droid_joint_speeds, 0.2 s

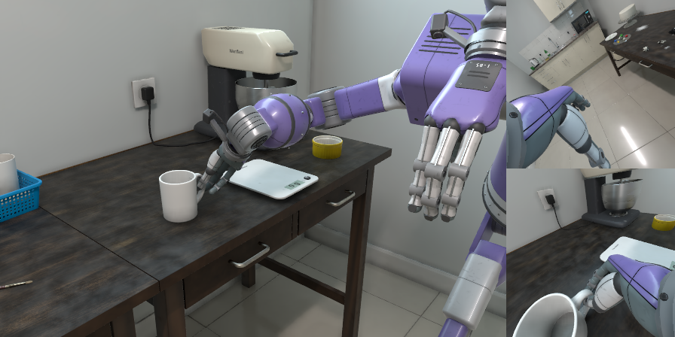R joints -3 62 37 113 27 -108 164, 311 -630 57, 42 -46 -78, -87 -46 -19, 4, tips 15 37 124, 21 56 125, 4 55 126, -13 50 122. L joints 145 17 -83 109 76 -97 90, 483 -47 279, 0 0 -100, -100 0 0, 96, tips 15 12 123, 21 -106 124, 4 -106 125, -13 -107 122. Torso joints 306. Camera 971 103 489, -70 -61 -37, -66 75 -1

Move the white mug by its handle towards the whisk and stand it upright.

[0.00, 0.00, -0.01, -0.01, -0.01, 0.01, 0.00, 1.00, 0.005, -0.008, 0.006, 0.002, 0.008, 0.003, -0.002, 0.010, 0.003, 0.000, 0.000, 0.000, 0.00, 0.00, 0.00, 0.00, 0.00, 0.00, 0.00, 0.00, 0.000, 0.000, 0.000, 0.000, 0.000, 0.000, 0.000, 0.000, 0.000, 0.000, 0.000, 0.000, 0.000]
